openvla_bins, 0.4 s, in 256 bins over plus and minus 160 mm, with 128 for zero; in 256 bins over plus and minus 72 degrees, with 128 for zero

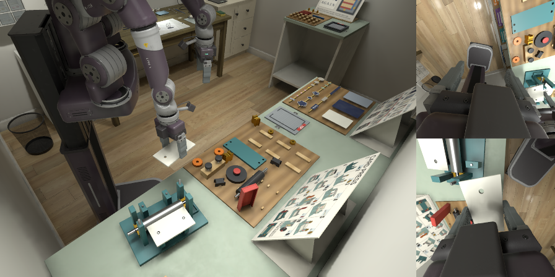R -117 37 873, 6 78 62, -77 -36 53, 73. L -21 -268 1038, -5 72 69, 25 68 -69, 94. Base. Camera 1679, 5 -72 -69

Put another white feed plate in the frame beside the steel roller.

129 127 129 128 128 128 183 129 128 129 128 128 128 255 130 118 120
